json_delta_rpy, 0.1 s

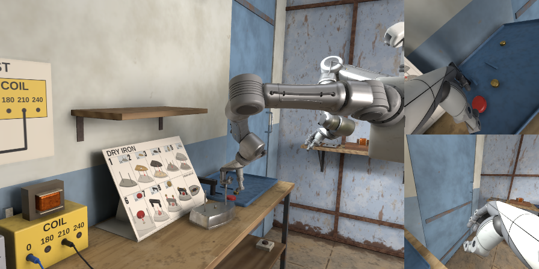R 502 -147 200, 60 12 -79, 53 -80 28, 32, tips 15 27 134, 26 75 135, 7 75 136, -11 43 71. L 568 330 48, -1 -1 -100, -99 -13 1, 31, tips 14 -18 124, 16 -83 124, 7 -47 81, -11 -43 71. Base. Camera -299 1240 448, 75 -64 -13, -65 -76 3

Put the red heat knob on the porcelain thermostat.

{"left": {"position": {"x": 0.2, "y": -0.1, "z": -1.2}, "grip": 0.30}}
